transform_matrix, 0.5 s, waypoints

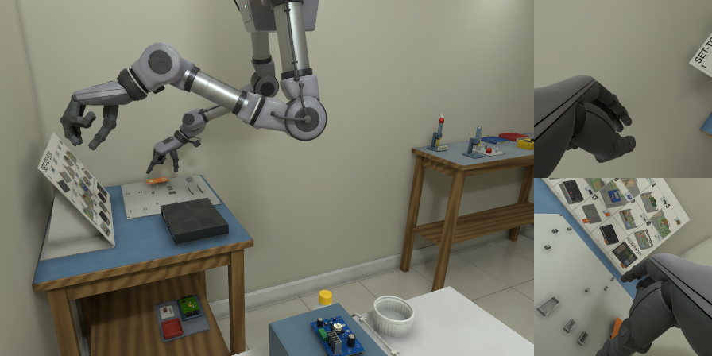R 382 -364 79, 25 -11 -96, 90 40 18, 70, tips 15 -11 123, 26 104 125, 5 44 74, -11 40 66, -27 37 60. L 437 314 372, 35 14 -93, -94 10 -33, 14, tips 15 -32 124, 22 -62 125, 5 -61 126, -11 -40 66, -27 -37 60. Base. Camera 188 1105 566, -14 -93 -34, -99 15 1
right matrix: -0.366 0.897 0.246 0.382 0.909 0.402 -0.112 -0.364 -0.200 0.183 -0.963 0.079; gripper: 0.070; thumb: 0.015 -0.011 0.123; index: 0.026 0.104 0.125; middle: 0.005 0.044 0.074; ring: -0.011 0.040 0.066; little: -0.027 0.037 0.060
left matrix: -0.049 -0.937 0.347 0.437 -0.985 0.103 0.139 0.314 -0.165 -0.335 -0.928 0.372; gripper: 0.014; thumb: 0.015 -0.032 0.124; index: 0.022 -0.062 0.125; middle: 0.005 -0.061 0.126; ring: -0.011 -0.040 0.066; little: -0.027 -0.037 0.060
base: 0.000 0.000 0.000

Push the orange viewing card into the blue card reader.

right matrix: -0.310 0.947 0.081 0.413 0.927 0.320 -0.194 -0.434 -0.210 0.015 -0.978 0.061; thumb: 0.016 -0.011 0.123; ring: -0.012 0.040 0.066; little: -0.027 0.037 0.059
left matrix: -0.049 -0.937 0.346 0.437 -0.985 0.103 0.139 0.314 -0.165 -0.334 -0.928 0.372; thumb: 0.015 -0.031 0.124; index: 0.022 -0.061 0.125; ring: -0.012 -0.040 0.066; little: -0.027 -0.037 0.059
